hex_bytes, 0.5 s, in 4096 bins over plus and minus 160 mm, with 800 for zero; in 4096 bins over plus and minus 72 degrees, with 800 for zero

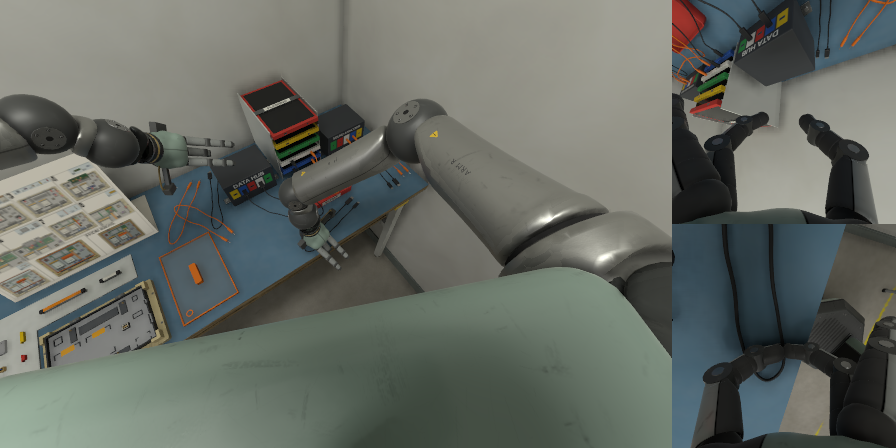R -55 755 328, 11 99 6, 78 -5 -62, 0, tips 0 -8 130, 23 99 132, 0 6 132, -23 103 129. L -369 462 461, 2 75 66, -100 0 3, 34, tips 0 27 145, 23 -102 129, 0 -25 146, -23 -103 129. Base. Camera 756, 0 88 48, 100 0 0

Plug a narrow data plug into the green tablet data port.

81080974E800800800FFF8008207DB80077687A8007C17B880079D856800800800800800800BB1800800800800800800800800800800800800800800800
